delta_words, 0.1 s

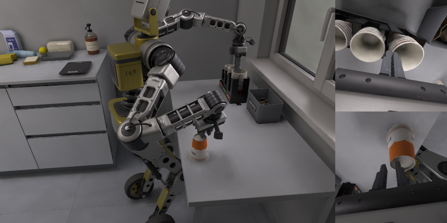R 128 581 792, -5 91 42, -91 12 -39, 20. L 368 508 1299, 0 99 -13, 10 -13 -99, 4. Base. Camera 1431, -2 51 86, 100 4 0

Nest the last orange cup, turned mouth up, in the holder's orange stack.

R right 0 tipaway 0 close 20 L right 0 tipaway 0 open 15 B500500500
